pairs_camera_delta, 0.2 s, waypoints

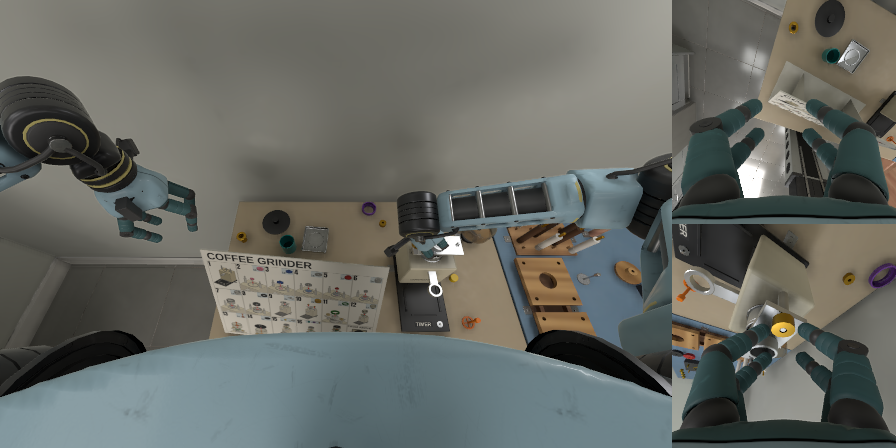R 219 34 620, 37 22 90, -53 -75 40, 28, tips 18 -22 131, 19 22 131, -19 21 131, -19 -22 131. L -297 -2 453, 0 47 88, 94 -31 16, 44, tips 19 30 131, 19 -30 131, -19 -31 131, -19 30 131. Base. Head 0 62. Camera 1524, 0 -47 -88

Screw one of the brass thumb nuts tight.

R: position x=+0 y=+1 z=+0 rotation rx=+0.0 ry=-0.1 rz=-0.3 grip=+1 thumb thumb_x=+0 thumb_y=-1 thumb_z=+0 index index_x=+0 index_y=+0 index_z=+0 middle middle_x=+0 middle_y=+0 middle_z=+0 ring ring_x=+0 ring_y=+1 ring_z=+0 | L: position x=+0 y=+0 z=+0 grip=+1 thumb thumb_x=+0 thumb_y=+0 thumb_z=+0 index index_x=+0 index_y=+0 index_z=+0 middle middle_x=+0 middle_y=+0 middle_z=+0 ring ring_x=+0 ring_y=+1 ring_z=+0 | base forward=+0 left=+0 turn_left=+0.0 | head pan=-0.1 tilt=+0.0
